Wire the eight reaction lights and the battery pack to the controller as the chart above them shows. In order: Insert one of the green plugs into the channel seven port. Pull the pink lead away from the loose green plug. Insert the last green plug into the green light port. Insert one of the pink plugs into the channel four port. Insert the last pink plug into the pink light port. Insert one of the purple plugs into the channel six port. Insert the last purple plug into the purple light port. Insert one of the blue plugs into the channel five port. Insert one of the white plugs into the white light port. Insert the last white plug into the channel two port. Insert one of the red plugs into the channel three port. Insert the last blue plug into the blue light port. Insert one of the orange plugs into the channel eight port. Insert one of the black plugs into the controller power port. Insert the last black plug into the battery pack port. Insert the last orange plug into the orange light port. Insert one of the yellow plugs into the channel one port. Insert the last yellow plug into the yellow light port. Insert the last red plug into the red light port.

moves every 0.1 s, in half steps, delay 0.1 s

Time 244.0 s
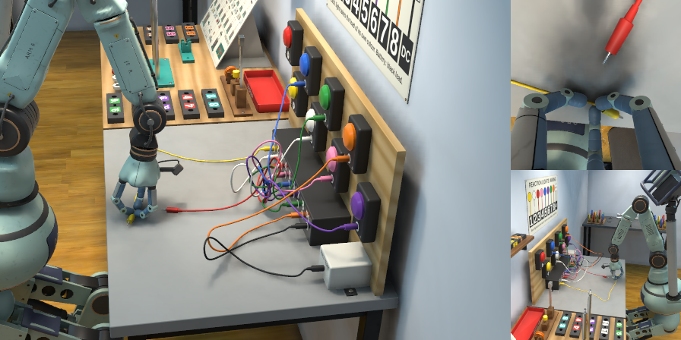C531 R437749605484598489492487401010t500477633i508502635m493502635e412608612

Ri487497492
Rm512499494
hold
hold
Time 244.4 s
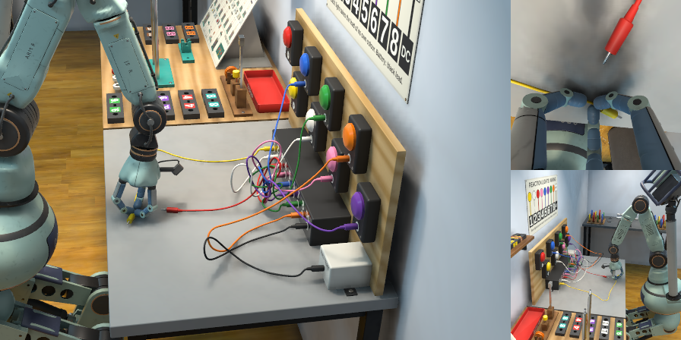C531 R437749605484598489492487401009t500477633i507501635m493500635e412608612

R500494500
R500484500
R498468507
R502452521500498500500
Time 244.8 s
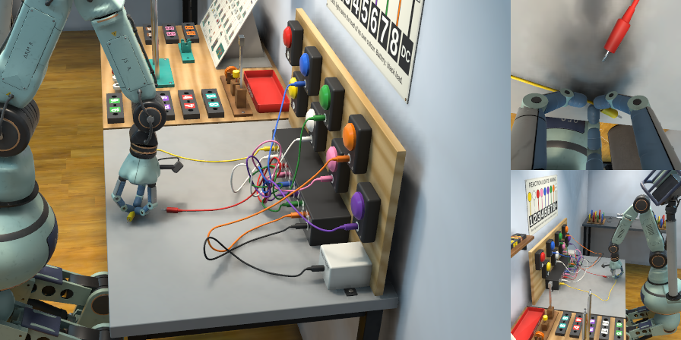C531 R437746605484598489492487401009t500477633i508501635m493500635e408607612

R515440548500488500500
R528434573499476498500
R537438589499458498500
R544444597499444496500
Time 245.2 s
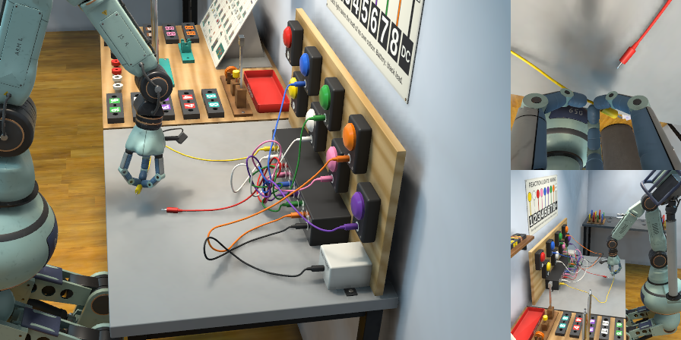C531 R442732619488598485510487401009t500477633i508501635m493500635e397603612

R548446601499436496500
R548448600500436496500
R551454598502436495500
R557460596502436495500
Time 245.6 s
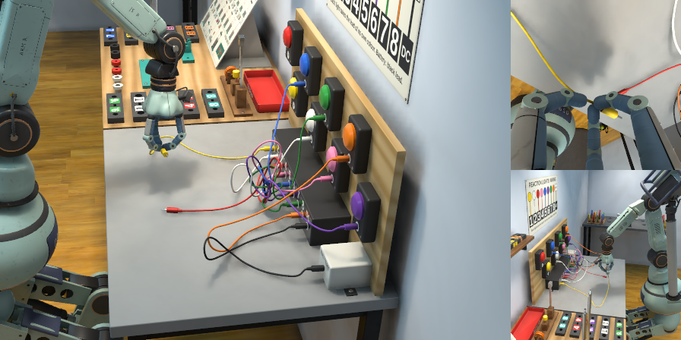C531 R453721640500598481554484417009t500477633i508501635m493500635e398603615

R563468596502436495500
R568476596502436495500
R573484594505434496500
R576490590505434496500
